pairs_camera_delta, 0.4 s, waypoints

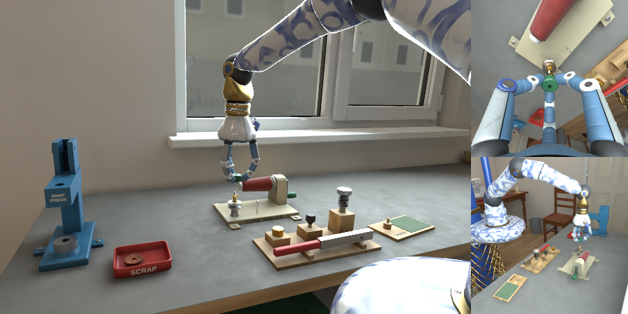R 1 47 742, -3 98 22, 47 20 -86, 20, tips 0 -18 145, 16 9 146, -15 9 145. Base. Camera 325, 3 -98 -22

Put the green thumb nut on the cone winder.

position x=-1 y=+19 z=+4 grip=-15 thumb thumb_x=+0 thumb_y=+19 thumb_z=-10 index index_x=-24 index_y=-15 index_z=-16 middle middle_x=+23 middle_y=-12 middle_z=-14 | base forward=+0 left=+0 turn_left=+0.0
